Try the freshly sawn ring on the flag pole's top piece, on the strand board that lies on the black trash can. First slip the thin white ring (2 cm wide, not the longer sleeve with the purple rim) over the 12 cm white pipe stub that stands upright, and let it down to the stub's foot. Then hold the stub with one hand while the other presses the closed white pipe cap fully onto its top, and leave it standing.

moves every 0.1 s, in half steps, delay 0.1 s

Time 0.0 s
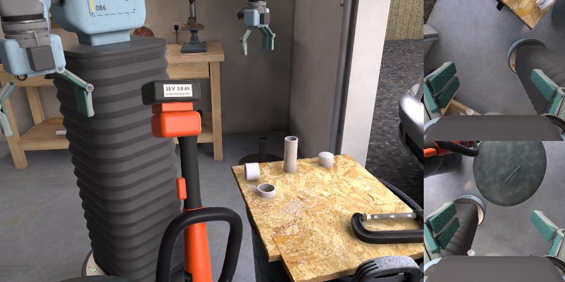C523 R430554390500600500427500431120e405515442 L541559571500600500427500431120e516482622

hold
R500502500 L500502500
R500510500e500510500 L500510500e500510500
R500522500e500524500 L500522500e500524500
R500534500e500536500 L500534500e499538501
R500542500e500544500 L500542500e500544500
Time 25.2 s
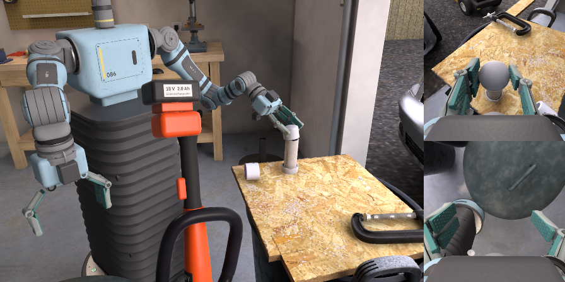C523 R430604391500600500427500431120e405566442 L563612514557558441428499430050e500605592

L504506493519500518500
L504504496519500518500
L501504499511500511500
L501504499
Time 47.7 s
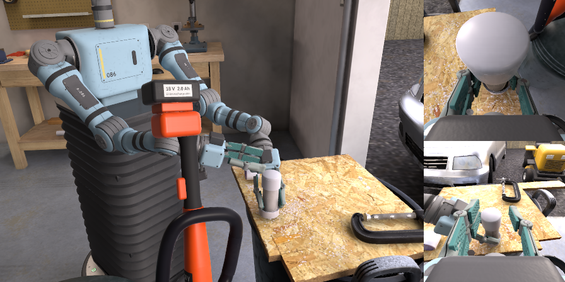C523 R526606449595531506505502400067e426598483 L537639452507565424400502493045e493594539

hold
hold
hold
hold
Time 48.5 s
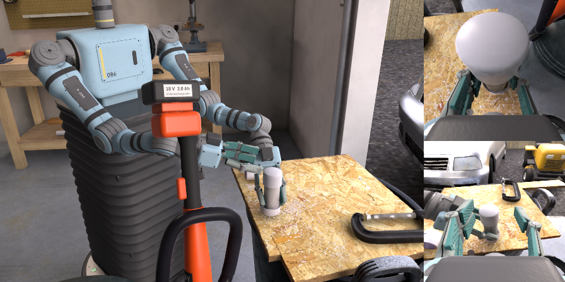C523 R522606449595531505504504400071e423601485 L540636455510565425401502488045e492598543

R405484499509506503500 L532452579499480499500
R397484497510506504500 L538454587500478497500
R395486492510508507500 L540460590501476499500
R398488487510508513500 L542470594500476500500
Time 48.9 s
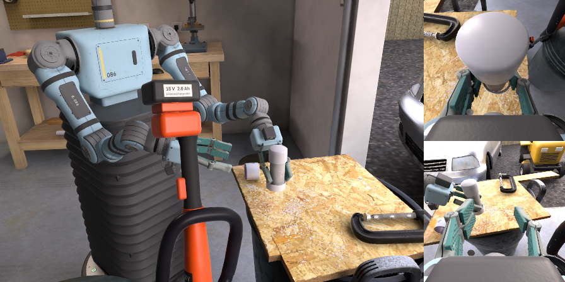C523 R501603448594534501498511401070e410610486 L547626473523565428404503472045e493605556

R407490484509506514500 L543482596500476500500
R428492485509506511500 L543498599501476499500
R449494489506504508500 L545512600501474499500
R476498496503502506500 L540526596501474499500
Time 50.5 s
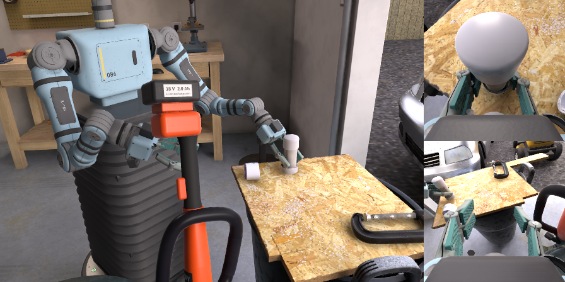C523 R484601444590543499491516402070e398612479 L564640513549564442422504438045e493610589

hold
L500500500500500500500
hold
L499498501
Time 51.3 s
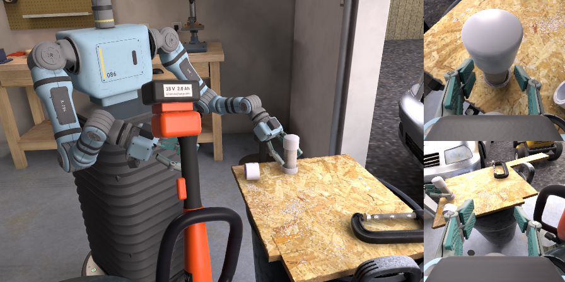C523 R484601444590543499491516402071e398612479 L560637519550565442422505438070e492609595

L468462538503500506500
L469452537504500510500
L473444533507502513500
L476442530511502514500
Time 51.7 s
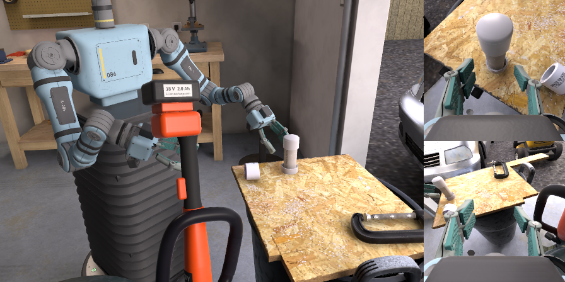C523 R484601444590543499491516402071e398612479 L554628526546569445422502438070e496603607

L482452521509500511500
L489468514506500508500
L494484506
L499494501
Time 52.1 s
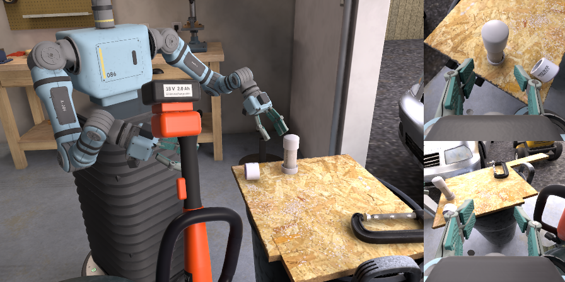C523 R484601444590543499491516402071e398612479 L551621529542574448422500437070e501597610

L500498500
hold
hold
hold
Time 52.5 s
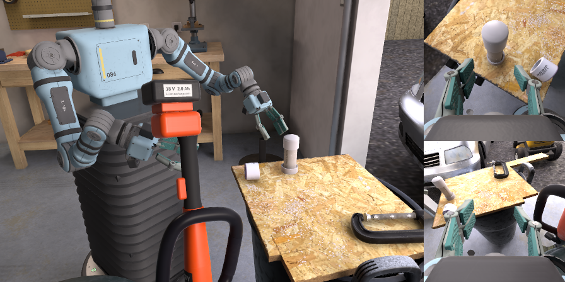C523 R484601444590543499491516402071e398612479 L551620529542574448422500438070e502597610

hold
hold
hold
hold
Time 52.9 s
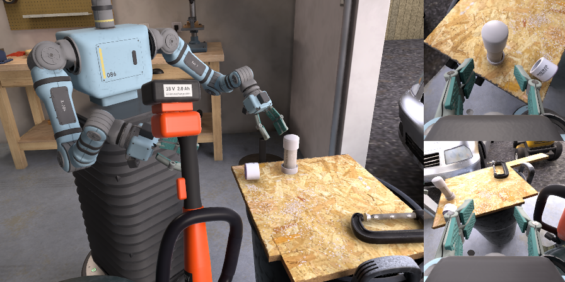C523 R484601444590543499491516402071e398612479 L551620529542574448422500438070e502597610

hold
hold
hold
hold
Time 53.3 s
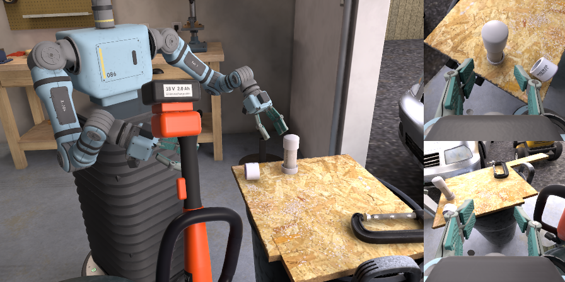C523 R484601444590543499491516402071e398612479 L551620529542574448422500438070e502597610

done
